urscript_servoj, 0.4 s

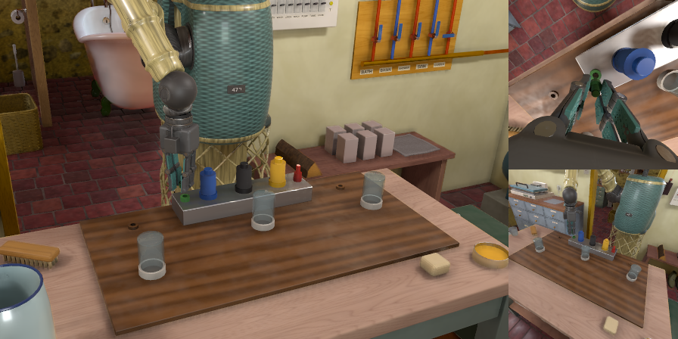R joints 148 25 11 116 -43 -41 69, 658 -280 118, 0 1 -100, 62 78 1, 20. Torso joints 624. Camera 1878 -522 731, -85 30 -42, 32 95 3
servoj([2.5745, 0.4350, 0.1931, 2.0290, -0.7460, -0.7159, 1.2109])
rq_move(210)
set_torso([0.624])

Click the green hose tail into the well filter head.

servoj([2.5542, 0.4251, 0.1837, 2.0297, -0.7536, -0.6899, 1.2311])
rq_move(235)
